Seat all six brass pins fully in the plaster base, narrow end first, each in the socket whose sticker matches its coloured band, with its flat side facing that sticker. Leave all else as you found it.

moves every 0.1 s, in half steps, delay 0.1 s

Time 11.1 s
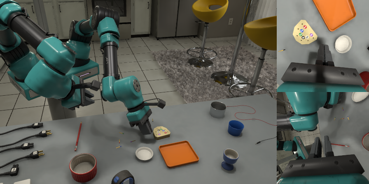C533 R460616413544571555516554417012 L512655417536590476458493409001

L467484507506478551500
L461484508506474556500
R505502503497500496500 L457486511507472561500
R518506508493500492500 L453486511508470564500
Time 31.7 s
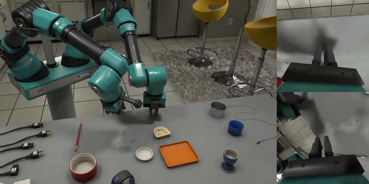C533 R485639430521588542480546413011 L521662455500600502600500497012

R499500502 L502500501
hold
hold
hold
L495508502500496500500
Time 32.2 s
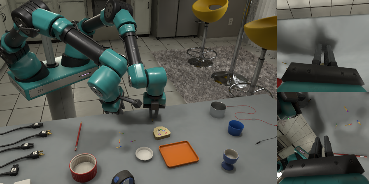C533 R484639430520588543482546413011 L521663454500600502600500498012

L492516502
L495516502500498500500
L500510500
L500506500
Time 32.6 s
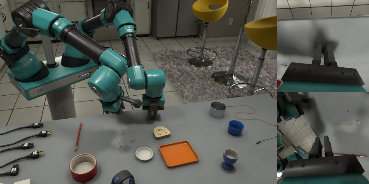C533 R484639430520588543482546413011 L520665455500600502600500500012

L500506500
hold
L500506500500500500488
hold
hold
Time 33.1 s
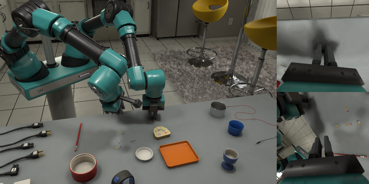C533 R484639430520588543482546413011 L520666455500600502600500500008

hold
hold
hold
R506496501502496492500 L499496502
R514490503508490482500 L497486501501500503500
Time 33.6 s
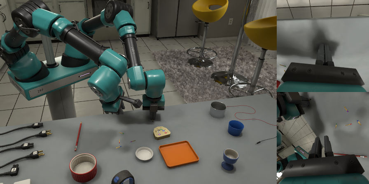C533 R484639430520588543482546413011 L520666455500600502600500500001

R519484506513482468500 L495472497499502506500
R524480511517476457500 L491462495496506511500
R525476512519474453500 L482456495487512527500
R525478512520472452500 L472456493481520547500
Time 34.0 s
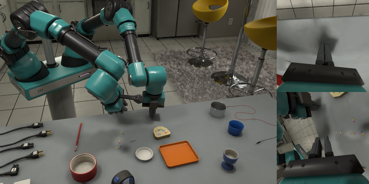C533 R488636431533578553504555417011 L519660454496600501600504498001

R523482513521472450500 L466458491476526555500
R521482512522472448500 L459458487473528561500
R519484511524470449500 L458460486472528562500
R518486512522470448500 L455464486473530561500
